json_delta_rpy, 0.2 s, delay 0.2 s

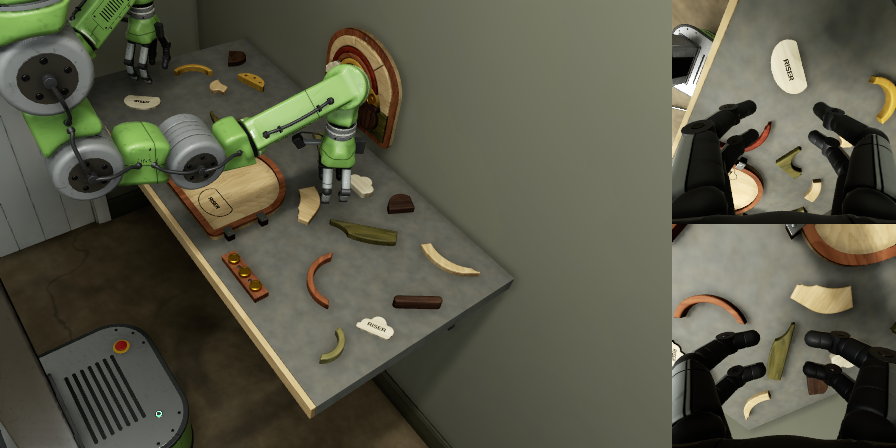R 568 -232 128, -1 0 -100, 53 85 0, 42, tips 18 -31 134, 18 28 130, -18 28 130, -18 -28 130. L 433 358 122, 1 0 -100, 82 57 0, 60, tips 18 39 147, 18 -38 147, -18 -38 147, -18 38 147. Base. Camera -46 -928 984, 47 51 -72, 80 -59 10

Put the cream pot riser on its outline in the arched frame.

{"right": {"position": {"x": 20.2, "y": -20.2, "z": -7.9}, "rotation": {"roll": 0.0, "pitch": 0.1, "yaw": -3.8}, "grip": 0.39}, "left": {"position": {"x": -5.5, "y": 11.7, "z": 0.4}, "rotation": {"roll": 0.2, "pitch": -0.3, "yaw": 5.5}}}
